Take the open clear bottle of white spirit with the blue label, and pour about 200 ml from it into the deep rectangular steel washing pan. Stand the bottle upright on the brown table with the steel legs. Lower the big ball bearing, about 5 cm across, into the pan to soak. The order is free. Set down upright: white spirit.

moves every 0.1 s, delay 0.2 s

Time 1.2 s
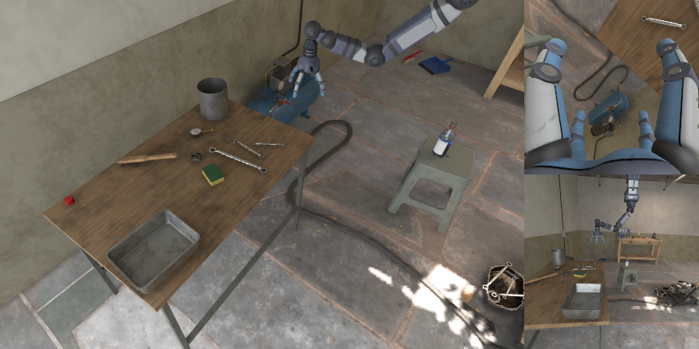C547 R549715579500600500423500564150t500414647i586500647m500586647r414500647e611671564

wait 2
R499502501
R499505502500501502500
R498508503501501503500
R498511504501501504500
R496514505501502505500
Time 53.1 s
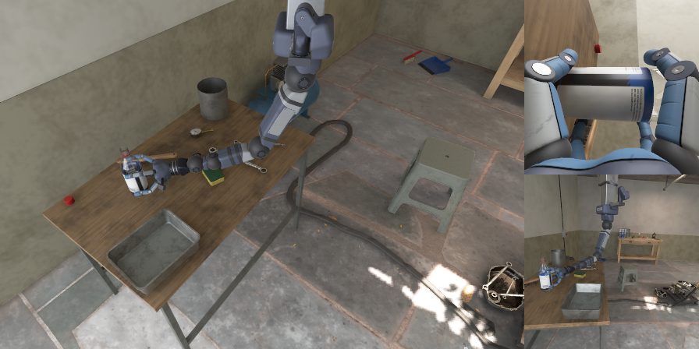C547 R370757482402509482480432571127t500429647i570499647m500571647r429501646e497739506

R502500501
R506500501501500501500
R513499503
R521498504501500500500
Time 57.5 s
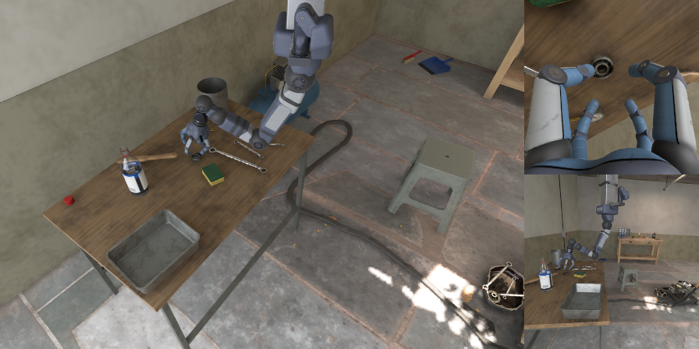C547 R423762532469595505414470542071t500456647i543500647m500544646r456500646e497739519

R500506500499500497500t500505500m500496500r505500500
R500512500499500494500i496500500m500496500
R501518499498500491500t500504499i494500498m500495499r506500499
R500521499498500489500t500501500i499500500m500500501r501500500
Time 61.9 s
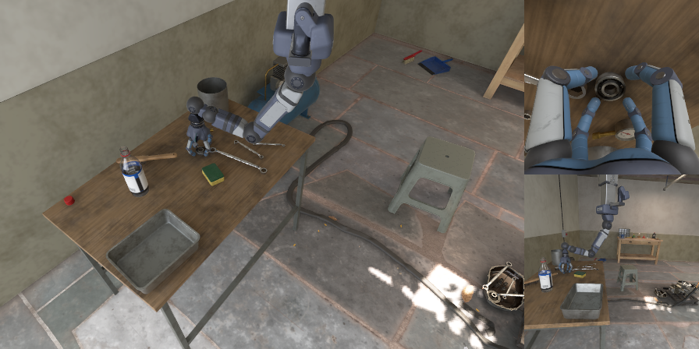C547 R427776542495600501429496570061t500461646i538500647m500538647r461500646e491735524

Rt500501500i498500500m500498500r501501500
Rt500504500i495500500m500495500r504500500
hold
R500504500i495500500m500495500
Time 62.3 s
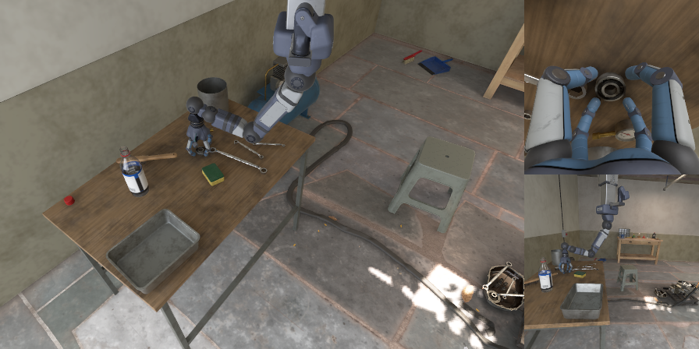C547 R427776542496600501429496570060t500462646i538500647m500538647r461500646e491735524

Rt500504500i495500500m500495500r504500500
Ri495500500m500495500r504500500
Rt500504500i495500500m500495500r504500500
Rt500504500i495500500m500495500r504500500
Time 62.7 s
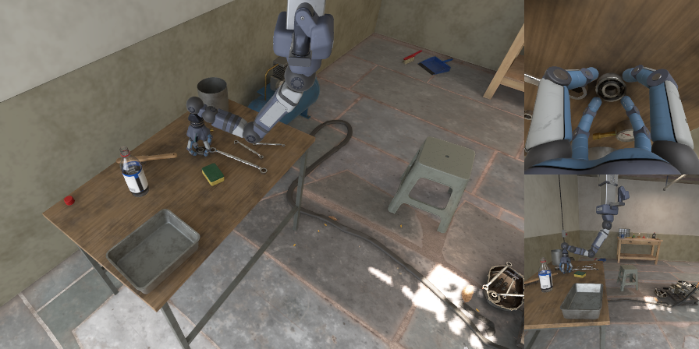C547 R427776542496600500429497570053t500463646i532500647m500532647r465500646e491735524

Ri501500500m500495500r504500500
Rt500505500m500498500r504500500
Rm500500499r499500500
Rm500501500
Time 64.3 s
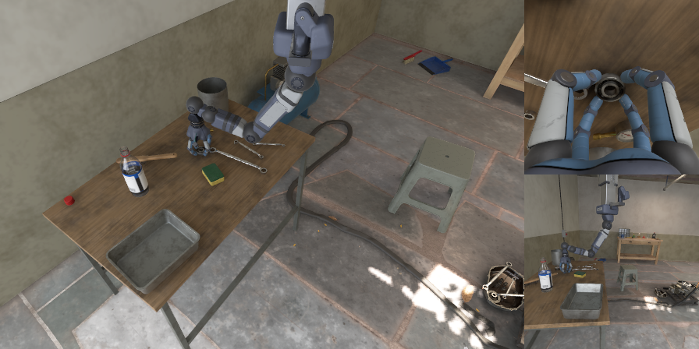C547 R428776542496600500429498571044t500469648i530500647m500529647r468500646e490735524

R500503501t500513496i485501494m500483493r515500495
R500500501502500504500
R500497501503500506500t500512496
R501489499504500510500i486500495
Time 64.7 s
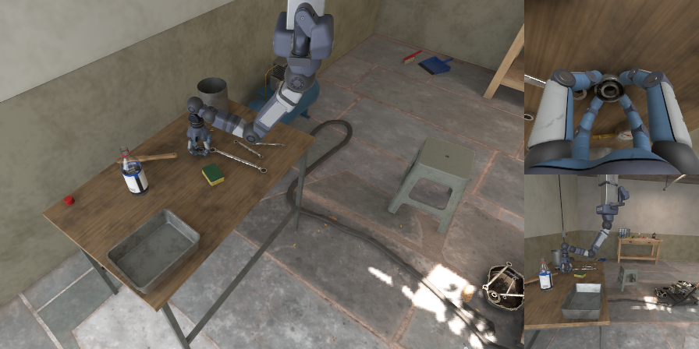C547 R427776542496600500429497571041t500469646i527499646m500526646r470500646e491735524

R501479497504499514500
R501469492505498517500
R500463488505497518500
R499462486504497517500
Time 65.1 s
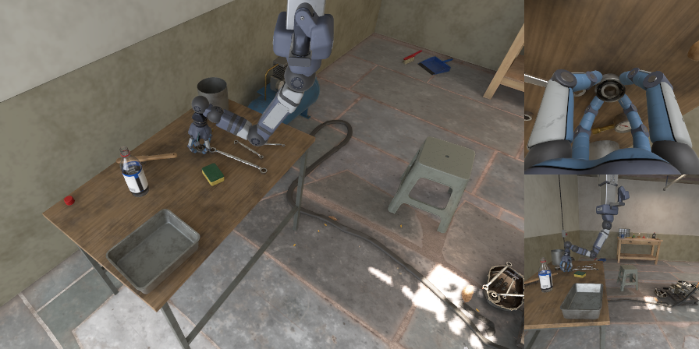C547 R427770541480598505430482569040t500470647i527500646m500526646r470500646e499739522

R499466487503497515500
R499475490503497511500
R499484494502498507500
R499493497501499504500
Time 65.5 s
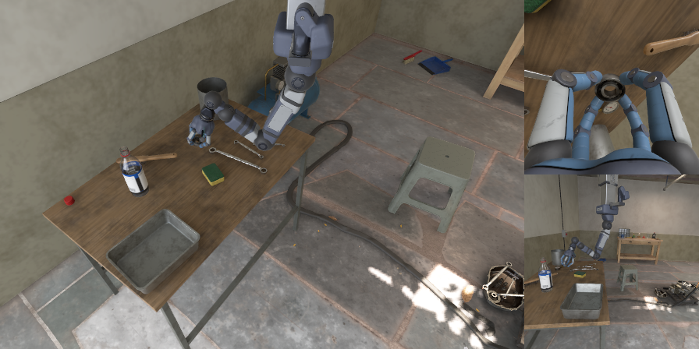C547 R426754536457590510434461565040t500470647i527500646m500526646r470500646e503742519

hold
R500500500
hold
hold
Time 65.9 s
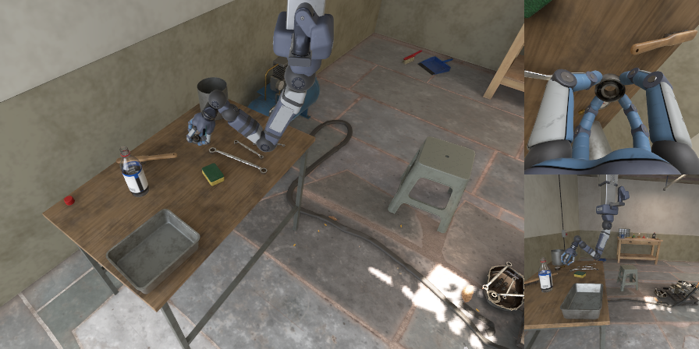C547 R426752535452587510435457563040t500470647i527500646m500526646r470500646e504742518

hold
R499500494499499500500
R498499486499497499500
R497499473499494499500
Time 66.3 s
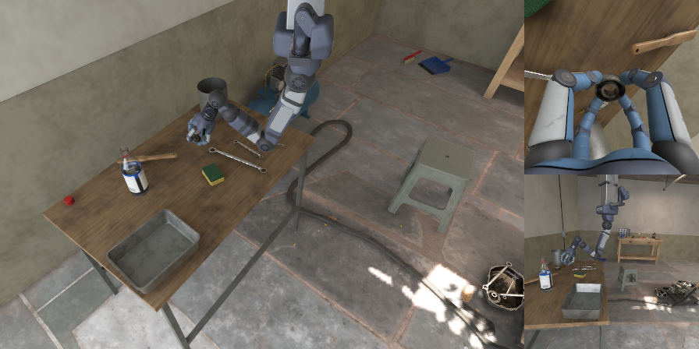C547 R426751535452587510435457563040t500470647i527500646m500526646r470500646e504742518

R496499462499492498500
R495499453498490498500
R494498448498489498500
R494498447498489497500
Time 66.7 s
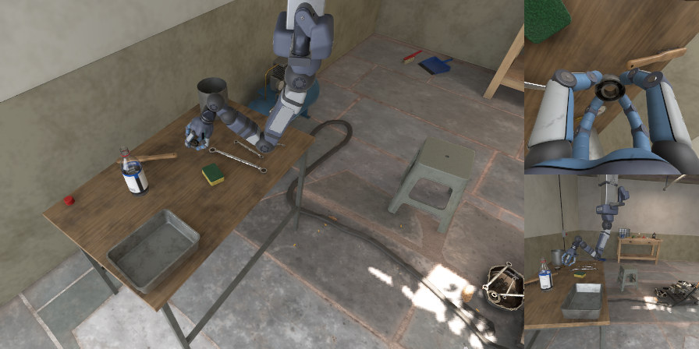C547 R425751522454588505429460558040t500470647i527500646m500526646r470500646e502741514

R494498446498489497500
R494498446498489498500
R494498446498489498500
R494498447498490497500i486499494m502484493r514501494
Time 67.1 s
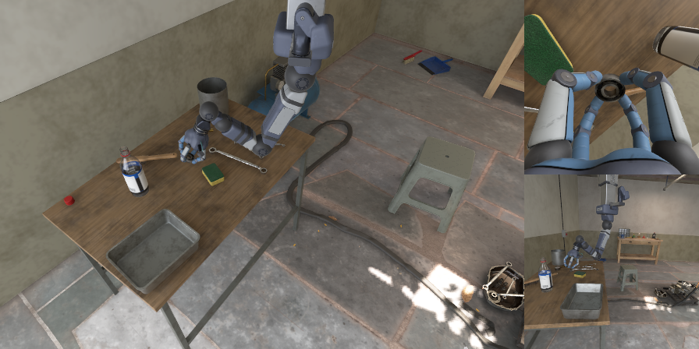C547 R422751499457590495419464546040t500470647i527500646m500526646r470500646e497739507

R493498447499490497500
R494498447499491497500
R494498446499491497500
R494498446499492497500
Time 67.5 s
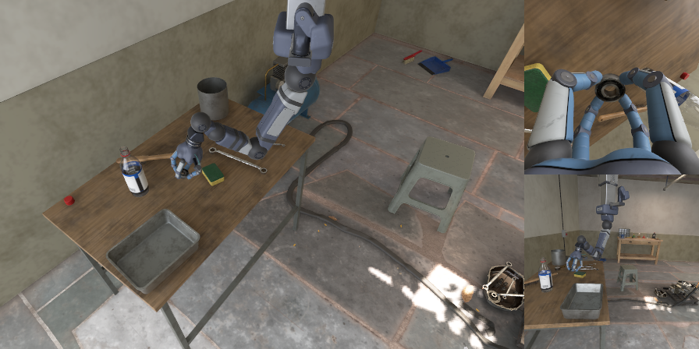C547 R420750476462592488412468534040t500470647i527499646m501526646r471500645e491735498

R494498446499492498500
R494497447499493498500
R494497447499493497500m500485494r513499495
R494497447500494497500
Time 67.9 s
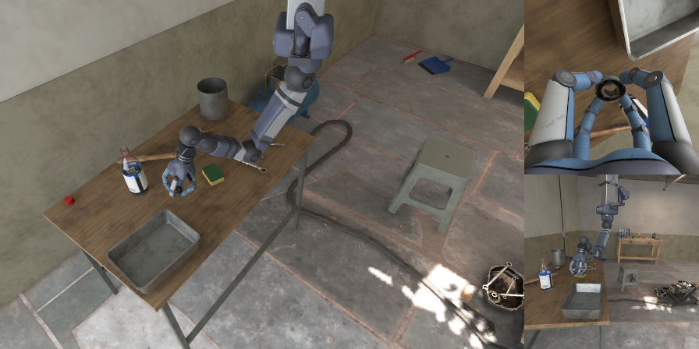C547 R418749453467593483407472524040t500470647i527499646m501526646r471500645e486728487

R494498446500495498500
R494500446500495498500
R493505448500495498500
R492518456499496498500
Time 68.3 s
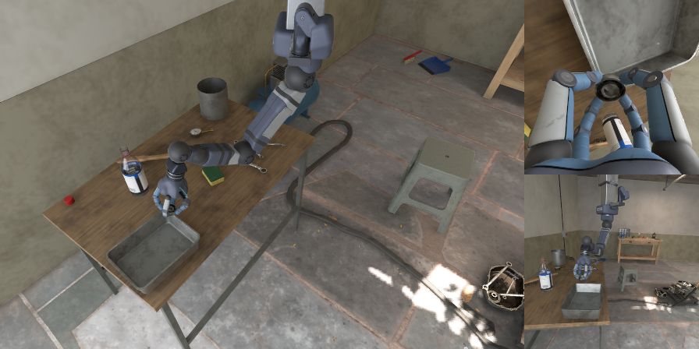C547 R415749430473594482404476516040t500470647i527499646m501526646r471500645e480718475

R492531465499498498500
R494537479500499499500
R495536490
R496530498
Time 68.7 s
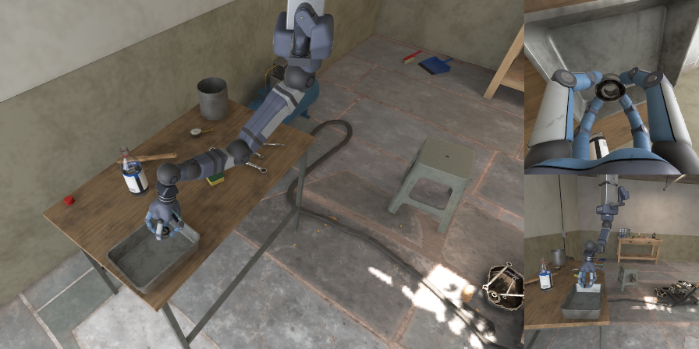C547 R413756413477595480403479511040t500470647i527499646m501526646r471500645e478709467

R497523500
R497516499
R498512500
R498508500
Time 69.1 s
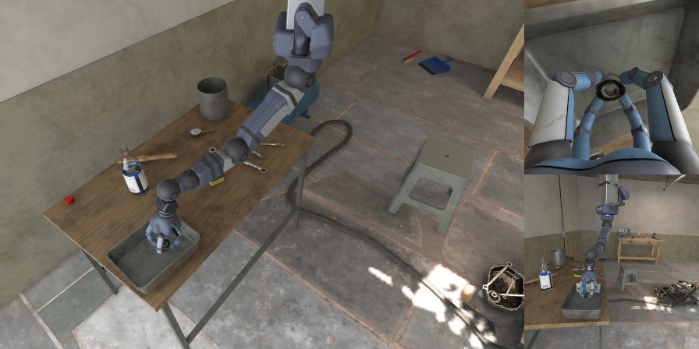C547 R411770410477595480403479511040t500470647i527499646m501526646r471500645e476706466

R499505499
R499502499
R500501500
hold
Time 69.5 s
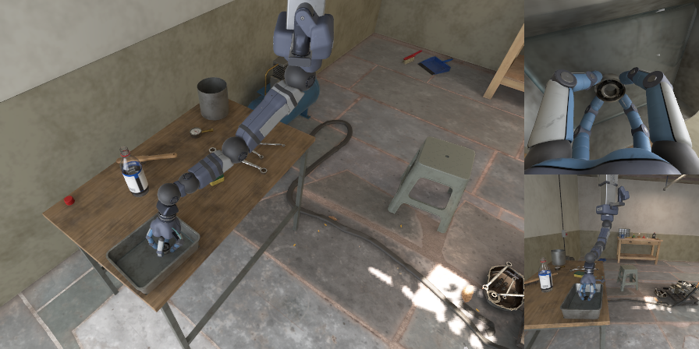C547 R411773410477595480403479511040t500470647i527499646m501526646r471500645e476705465

hold
hold
R500501500t500511496i485501494r513499495
R500502500
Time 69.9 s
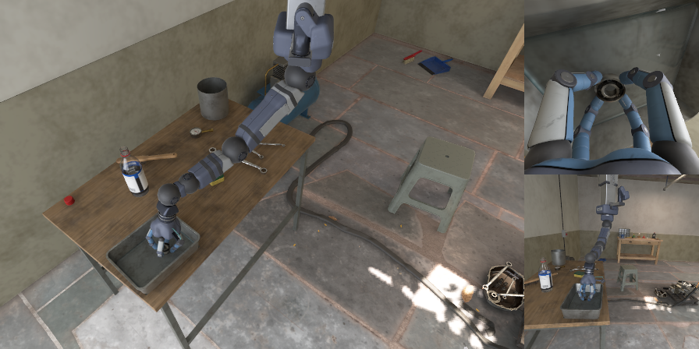C547 R411773410477595480403479511040t500470647i527499646m501526646r471500645e476705465

R500502500t500512495m499484493r513500495
R500500500
hold
hold
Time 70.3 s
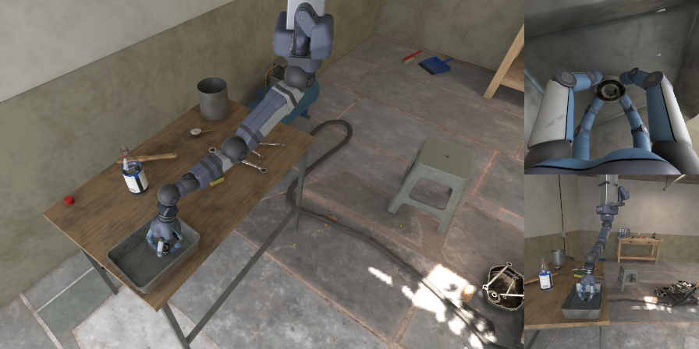C547 R411773410477595480403479511040t500470646i527500646m500526646r470500645e476705465

hold
hold
hold
Rt500511496i487500495m500486494r512500496
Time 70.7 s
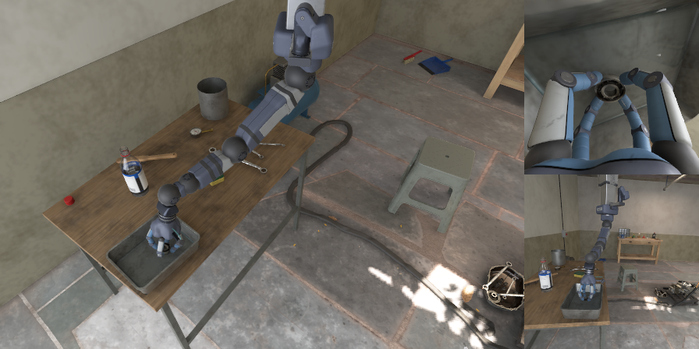C547 R411773410477595480403479511040t500470646i527500646m500526646r470500645e476705465

Rt500504498i495500497m500495497r505500498
Rt500496500i506500500m500506500r497500501
Rt500493500i510500500m500510500r493500501
Rt500493501i511500501m500510501r493500501
